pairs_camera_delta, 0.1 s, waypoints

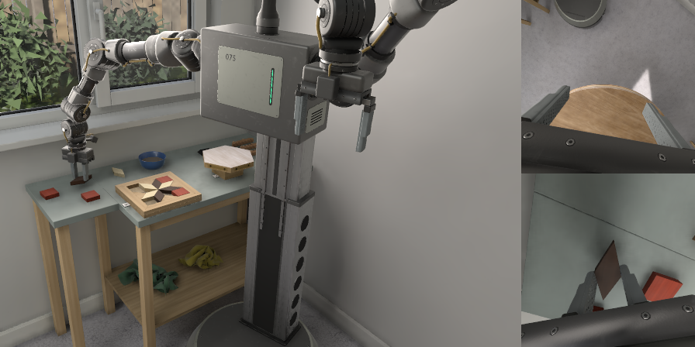R -712 11 1827, -6 90 43, 96 17 -21, 36. L 123 -68 826, -6 90 43, 83 28 -47, 110. Base. Camera 892, 6 -90 -43

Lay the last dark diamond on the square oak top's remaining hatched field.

R: position x=+101 y=-13 z=-30 rotation rx=-0.9 ry=+10.3 rz=+5.0 grip=-9 | L: position x=+3 y=+0 z=+0 rotation rx=+0.0 ry=+0.0 rz=+0.1 | base forward=+0 left=+0 turn_left=+0.1
